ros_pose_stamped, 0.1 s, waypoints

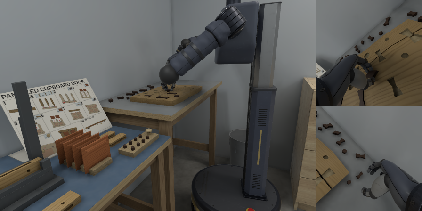R 470 -385 972, 0 0 -100, 100 0 0, 50, tips 15 14 124, 23 80 125, 6 79 125, -10 40 66, -21 39 60. L 419 -59 883, 5 -1 -100, -98 20 -5, 20, tips 15 -28 124, 24 -63 125, 6 -64 125, -10 -43 56, -22 -42 51. Base. Camera 92 1173 1133, 30 -91 -27, -95 -30 -5
right_pose: {position: {x: 0.4700, y: -0.3855, z: 0.9725}, orientation: {x: -0.706, y: -0.708, z: -0.001, w: 0.001}}
right_gripper: {position: 0.0505}
right_thumb: {thumb_x: 0.0151, thumb_y: 0.0140, thumb_z: 0.1240}
right_index: {index_x: 0.0233, index_y: 0.0796, index_z: 0.1251}
right_middle: {middle_x: 0.0061, middle_y: 0.0793, middle_z: 0.1253}
right_ring: {ring_x: -0.0099, ring_y: 0.0400, ring_z: 0.0664}
right_little: {little_x: -0.0213, little_y: 0.0390, little_z: 0.0599}
left_pose: {position: {x: 0.4186, y: -0.0594, z: 0.8835}, orientation: {x: -0.634, y: 0.773, z: -0.021, w: 0.015}}
left_gripper: {position: 0.0202}
left_thumb: {thumb_x: 0.0152, thumb_y: -0.0284, thumb_z: 0.1239}
left_index: {index_x: 0.0240, index_y: -0.0633, index_z: 0.1252}
left_middle: {middle_x: 0.0060, middle_y: -0.0640, middle_z: 0.1247}
left_ring: {ring_x: -0.0100, ring_y: -0.0426, ring_z: 0.0559}
left_little: {little_x: -0.0217, little_y: -0.0417, little_z: 0.0511}
base: {forward: 0.0000, left: 0.0000, turn_left: 0.000}

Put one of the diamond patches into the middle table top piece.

right_pose: {position: {x: 0.4704, y: -0.3856, z: 0.9728}, orientation: {x: -0.704, y: -0.710, z: -0.001, w: 0.000}}
right_thumb: {thumb_x: 0.0152, thumb_y: 0.0147, thumb_z: 0.1240}
right_index: {index_x: 0.0233, index_y: 0.0798, index_z: 0.1251}
right_middle: {middle_x: 0.0061, middle_y: 0.0792, middle_z: 0.1258}
right_ring: {ring_x: -0.0099, ring_y: 0.0401, ring_z: 0.0669}
right_little: {little_x: -0.0219, little_y: 0.0390, little_z: 0.0593}
left_pose: {position: {x: 0.4211, y: -0.0607, z: 0.8955}, orientation: {x: -0.634, y: 0.773, z: -0.021, w: 0.016}}
left_gripper: {position: 0.0306}
left_thumb: {thumb_x: 0.0153, thumb_y: -0.0228, thumb_z: 0.1240}
left_index: {index_x: 0.0239, index_y: -0.0696, index_z: 0.1253}
left_middle: {middle_x: 0.0057, middle_y: -0.0701, middle_z: 0.1249}
left_ring: {ring_x: -0.0101, ring_y: -0.0425, ring_z: 0.0559}
left_little: {little_x: -0.0212, little_y: -0.0412, little_z: 0.0514}
base: {forward: -0.0001, left: 0.0000, turn_left: 0.000}
